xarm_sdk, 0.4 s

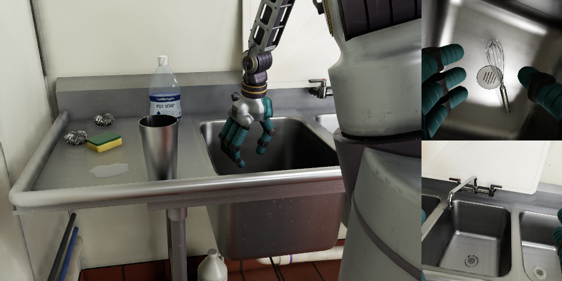R 675 -52 1250, 63 76 -14, 77 -62 13, 202, tips 0 -119 232, 37 116 235, 0 116 235, -37 116 235. L 561 667 821, 11 11 -99, 90 -43 5, 79, tips 0 55 232, 37 -53 235, 0 -52 235, -37 -53 234. Camera -501 82 1385, 75 53 -40, 58 -82 0
right.set_servo_cartesian([674.6, -52.4, 1249.6, 137.7, -79.2, 93.1])
right.set_gripper_position(850)
right.move_thumb(0.0, -119.0, 232.1)
right.move_index(36.8, 116.3, 234.7)
right.move_middle(0.0, 116.3, 234.7)
right.move_ring(-36.8, 116.3, 234.7)
left.set_servo_cartesian([560.5, 666.6, 820.7, 176.9, -8.4, 64.7])
left.set_gripper_position(335)
left.move_thumb(0.0, 55.5, 232.2)
left.move_index(36.8, -52.6, 234.7)
left.move_middle(0.0, -52.3, 234.7)
left.move_ring(-36.8, -52.6, 234.5)

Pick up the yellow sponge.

right.set_servo_cartesian([674.3, -52.3, 1249.8, 137.5, -79.2, 93.1])
left.set_servo_cartesian([538.5, 692.5, 912.2, 175.8, -9.0, 56.4])
left.set_gripper_position(338)
left.move_thumb(0.0, 56.0, 232.2)
left.move_index(36.9, -52.9, 234.7)
left.move_middle(0.0, -52.6, 234.4)
left.move_ring(-36.9, -52.7, 234.4)
